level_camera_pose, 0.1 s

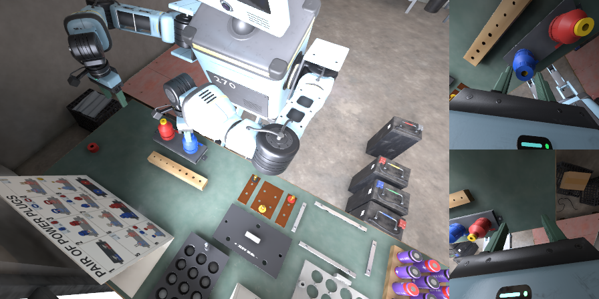R -387 582 582, 0 100 1, -86 0 51, 70. L -111 626 464, 0 100 2, -9 -1 100, 46. Base. Camera 754, 3 85 53, 100 -3 0
R403646395500600501414500551070 L472657366500600502491499600046 B500500500

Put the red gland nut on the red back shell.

R395650388500600501414500551063 L478649362500600502486499599049
